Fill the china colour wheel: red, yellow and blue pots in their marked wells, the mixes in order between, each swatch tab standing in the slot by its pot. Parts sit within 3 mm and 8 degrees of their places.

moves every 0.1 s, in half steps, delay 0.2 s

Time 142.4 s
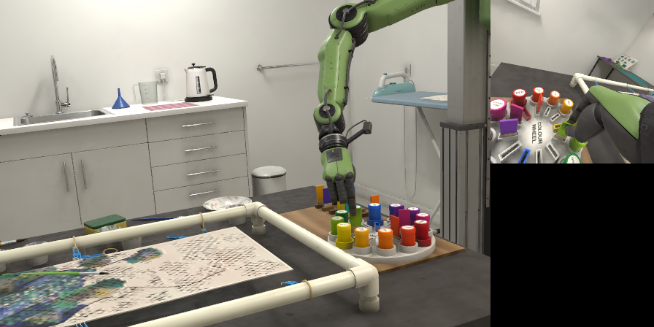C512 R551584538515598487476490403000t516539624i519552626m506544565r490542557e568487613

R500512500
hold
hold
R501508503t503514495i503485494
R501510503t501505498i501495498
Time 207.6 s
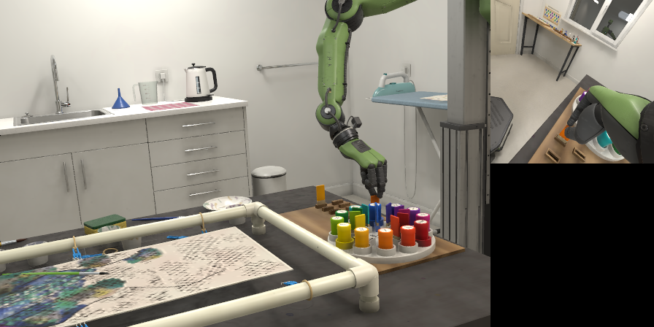C512 R574588578511599500551494414000t515537624i517554626m506544574r490540566e568478626

Rt501506498i501493498m500500497r500500497
R500498500t500507498
R497488498504500493500m500500497r500500497
R492476495509502487500m500500497r500500497
R486464489515506481500i501493498m500500497
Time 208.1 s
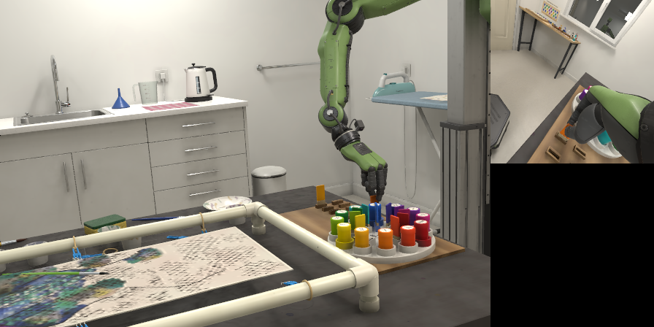C512 R574588578510599500550495414000t515537624i517553626m507544572r490540563e568477625

R483456482521510475500m500500497r500501498
R483452475525514476500
R481454466526518479500t502506498m500500497r500501498
R482456455525524483500
R480462447525526487500
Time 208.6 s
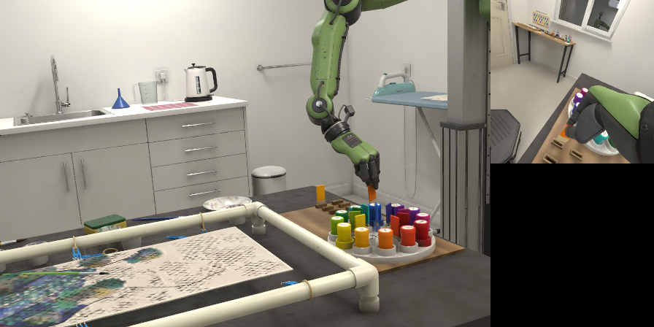C512 R571578574529594515542501409000t514537624i517552626m507544567r490541560e565470614

R481470440524530492500
R483478437523532498500
R486482434521534504500
R489488431519534507500
R493492426512536510500
